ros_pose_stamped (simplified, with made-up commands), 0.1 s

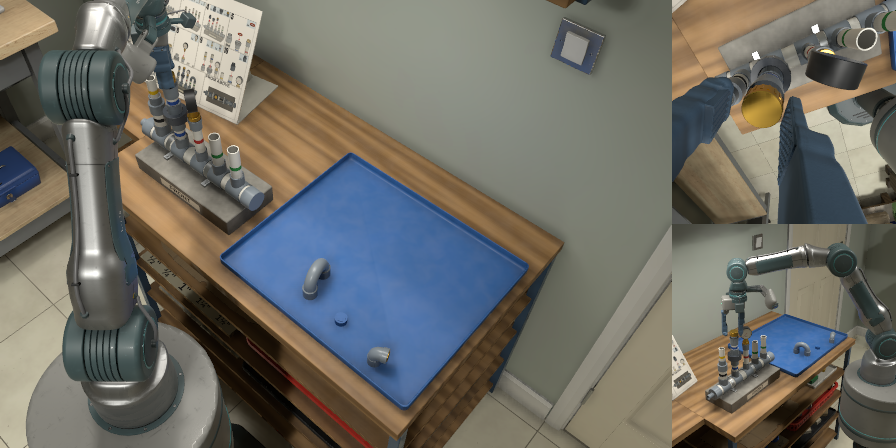R 488 391 303, 0 0 -100, -63 -77 0, 44. Base. Camera -138 -607 1209, 48 40 -78, 65 -76 1
pose: {position: {x: 0.4878, y: 0.3909, z: 0.3034}, orientation: {x: -0.941, y: 0.337, z: 0.001, w: 0.001}}
gripper: {position: 0.0442}
base: {forward: 0.0000, left: 0.0000, turn_left: 0.000}

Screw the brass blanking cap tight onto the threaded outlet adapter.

pose: {position: {x: 0.4970, y: 0.3870, z: 0.3029}, orientation: {x: -0.997, y: 0.082, z: 0.002, w: 0.000}}
